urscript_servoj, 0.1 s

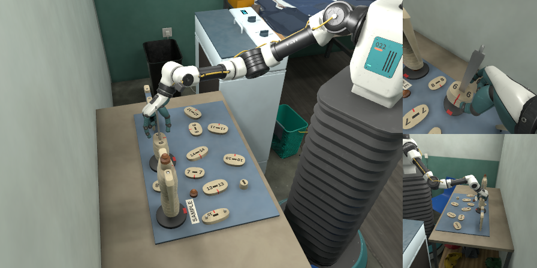R joints 24 43 72 52 -61 11, 543 -516 161, 11 32 -94, 94 -33 0, 37, tips 16 12 124, 15 84 126, 6 44 64, -10 42 57, -22 41 51. Torso joints 457. Base. Camera 1062 231 979, -52 -52 -68, -71 70 0
servoj([0.4256, 0.7552, 1.2562, 0.9081, -1.0707, 0.1957])
rq_move(157)
set_thumb([0.016, 0.012, 0.124])
set_index([0.015, 0.084, 0.126])
set_middle([0.006, 0.044, 0.064])
set_ring([-0.010, 0.042, 0.057])
set_little([-0.022, 0.041, 0.051])
set_torso([0.457])
set_base([0.000, 0.000, 0.0000])

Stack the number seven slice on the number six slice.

servoj([0.3423, 0.7749, 1.3693, 0.7977, -1.0511, 0.4257])
rq_move(143)
set_thumb([0.016, 0.008, 0.124])
set_index([0.015, 0.086, 0.125])
set_middle([0.006, 0.044, 0.071])
set_ring([-0.010, 0.041, 0.062])
set_little([-0.022, 0.040, 0.054])
set_base([0.000, 0.000, 0.0001])
